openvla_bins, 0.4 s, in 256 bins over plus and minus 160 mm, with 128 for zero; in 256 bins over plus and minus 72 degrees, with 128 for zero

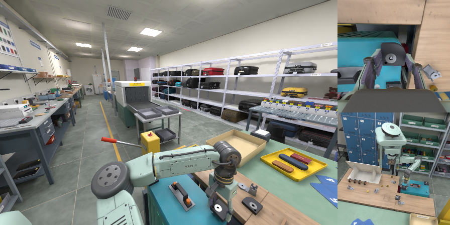R 201 378 451, 3 97 25, 54 20 -82, 57. Base. Head 37 17. Camera 536, 0 -96 -29

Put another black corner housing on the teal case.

129 141 130 130 127 129 94 128 128 128 128 128
